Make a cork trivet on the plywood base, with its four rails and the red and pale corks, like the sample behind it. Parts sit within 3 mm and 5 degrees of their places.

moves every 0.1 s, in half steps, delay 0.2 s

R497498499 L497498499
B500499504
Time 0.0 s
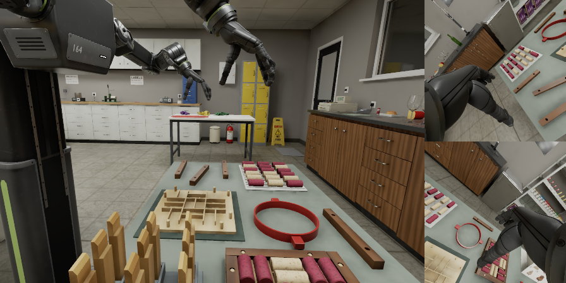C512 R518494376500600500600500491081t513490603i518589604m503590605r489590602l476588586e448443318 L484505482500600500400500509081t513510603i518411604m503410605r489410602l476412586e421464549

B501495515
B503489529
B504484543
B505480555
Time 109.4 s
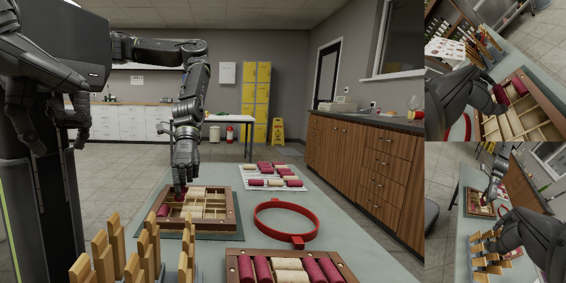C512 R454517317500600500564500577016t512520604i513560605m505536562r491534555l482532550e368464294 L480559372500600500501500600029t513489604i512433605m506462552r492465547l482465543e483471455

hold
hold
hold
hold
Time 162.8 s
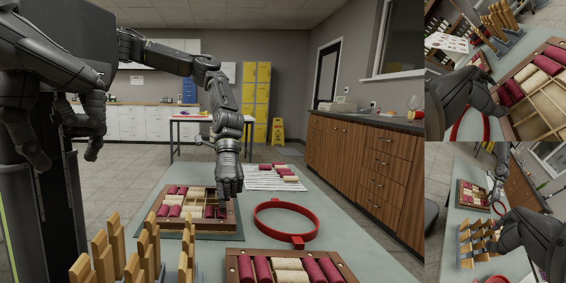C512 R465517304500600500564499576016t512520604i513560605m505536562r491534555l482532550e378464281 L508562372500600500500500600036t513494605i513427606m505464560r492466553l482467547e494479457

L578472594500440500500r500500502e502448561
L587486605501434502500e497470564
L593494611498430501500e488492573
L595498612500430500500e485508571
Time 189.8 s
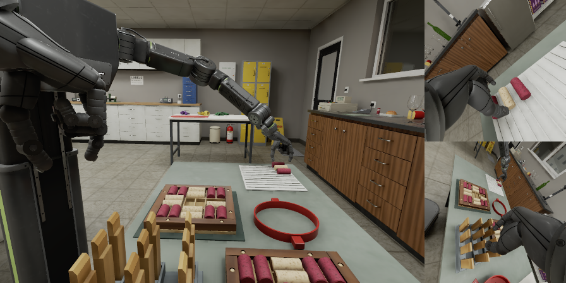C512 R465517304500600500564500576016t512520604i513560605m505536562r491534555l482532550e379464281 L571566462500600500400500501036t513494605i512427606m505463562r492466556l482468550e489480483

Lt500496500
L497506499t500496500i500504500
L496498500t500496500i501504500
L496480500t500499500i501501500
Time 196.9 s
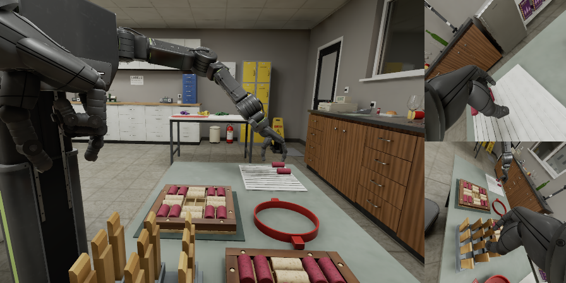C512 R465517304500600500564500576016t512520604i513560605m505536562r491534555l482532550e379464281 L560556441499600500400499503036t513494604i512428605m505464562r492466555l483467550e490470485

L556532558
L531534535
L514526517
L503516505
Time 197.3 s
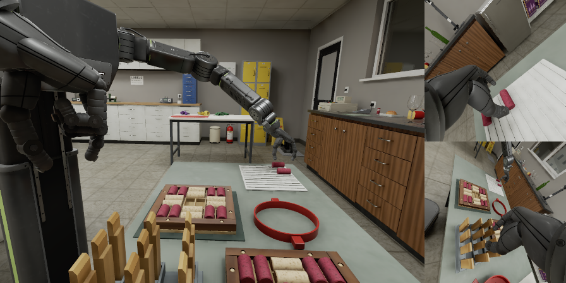C512 R465517304500600500564500576016t512520604i513560605m505536562r491534555l482532550e378464281 L571560452500600500400500503036t513494604i512428605m505464562r492466555l483467550e491476482

L498506501500498500500
hold
hold
hold
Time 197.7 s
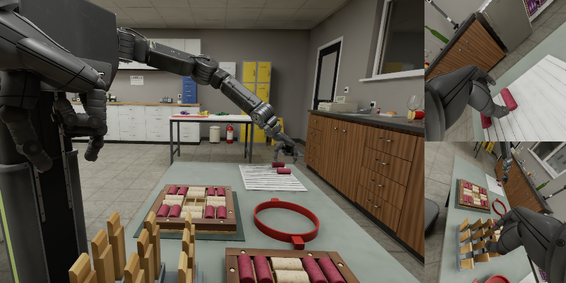C512 R465517304500600500564500576016t512520604i513560605m505536562r491534555l482532550e378464281 L572562453500600500400500502036t513494604i512428605m505464562r492466555l483467550e491478480

hold
hold
hold
L495498498
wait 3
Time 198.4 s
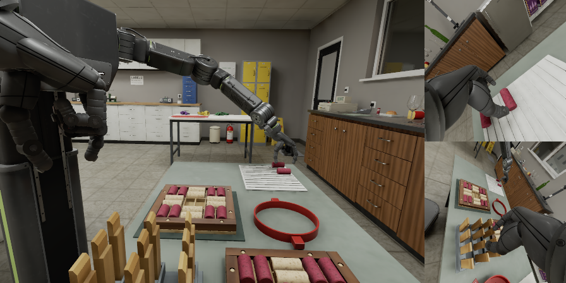C512 R465517304500600500564500576016t512520604i513560605m505536562r491534555l482532550e378464281 L571563452500600500400500502036t513494604i512428605m505464562r492466555l483467550e491477480

hold
L497514499
L497530499
L496540500
L497540499t500497500i501503500
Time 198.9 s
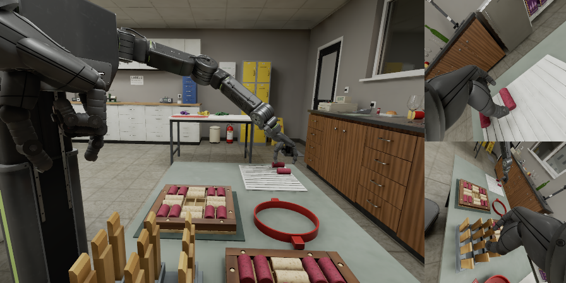C512 R465517304500600500564500576016t512520604i513560605m505536562r491534555l482532550e378464281 L571564452500600500400500502036t513494604i512428605m505464562r492466555l483467550e491479479

L497530502t500495500i501505500
Lt500495500i500505500
L497506502t500495500i500505500
L497498502t500498500i500503500
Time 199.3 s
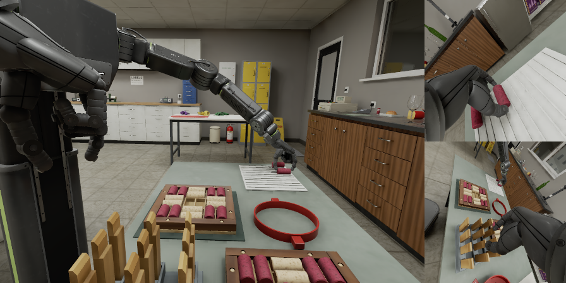C512 R465517304500600500564500576016t512520604i513560605m505536562r491534555l482532550e378464281 L571570452500600500400500502031t513491604i513431605m505464562r492466555l483467550e490483476

L496478500t500492500i501508500m500500499r500500499l500500499
L494454497t500486498i501513498m500500497r500500497l500500498
L477428483500510500500t500484498i501515498e499440547
L453418465500520500500t501483498i501516498m500500497l500500498e494430559
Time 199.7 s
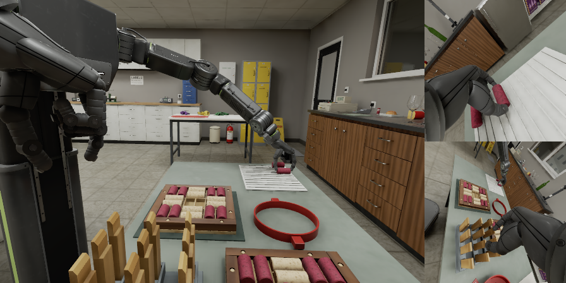C512 R465517304500600500564500576016t512520604i513560605m505536562r491534555l482532550e378464281 L571568452500600500400500502029t513490605i513433605m505464561r492466554l482467549e491481478

L425432444500538500500m500500497r500500498l500500498e487438562
L403456426500552500500r500500498e484452553
L388480416500560500500m500500497r500500498l500500498
L383492410498564501500
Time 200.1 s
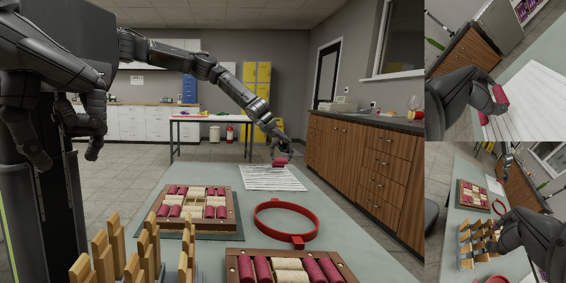C512 R465517304500600500564500576016t512520604i513560605m505536562r491534555l482532550e378464281 L559556443501600501403500523028t513489605i513433606m505464557r492467551l482467546e489471488

L381498407498564501500i502517497m500500498r500500498l500499498
L381498407498564501500m500500498r500500498
L381498407498564501500e505490493
L381498407498564501500
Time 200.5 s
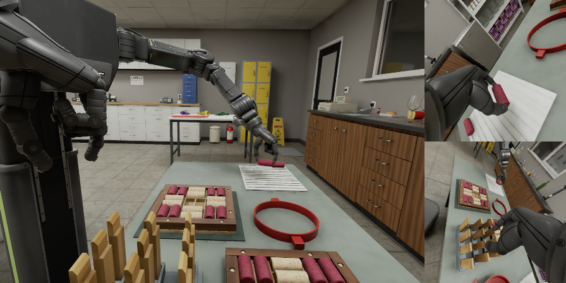C512 R465517304500600500564500576016t512520604i513560605m505536562r491534555l482532550e379464281 L543556430501600500414501552028t513489605i513433606m505463555r492467549l482466544e487469492

L381498407501562502500i501516497m500499499r499499499l500499499
L381500407501562502500
L380500409501562502500
L382500408498564501500
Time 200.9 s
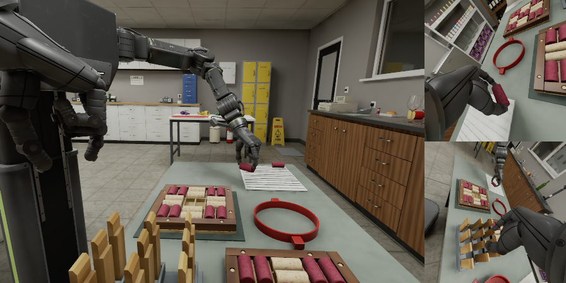C512 R465517304500600500564500576016t512520604i513560605m505536562r491534555l482532550e379463281 L522556413501600501441500581029t513489605i513433605m505463553r491466548l482465543e488468490

L382500408498564501500r500499499e527486434
L382500408498564501500e530480419
L384502412498566501500
L388506416500564500500
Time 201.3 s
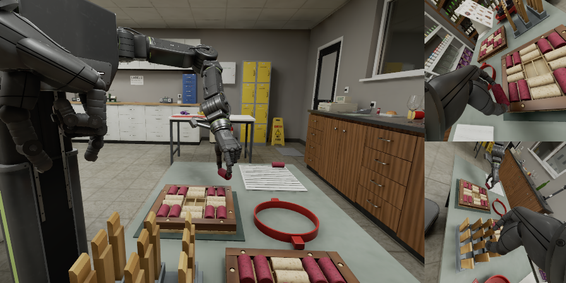C512 R465517304500600500564500576016t512520604i513560605m505536562r491534555l482532550e379464281 L505556399501600500469500595029t513489605i513433605m505462553r491465547l482465543e492467480

L405518430501552502500
L427526447501534502500
L455528468498518501500
L476524486498508501500
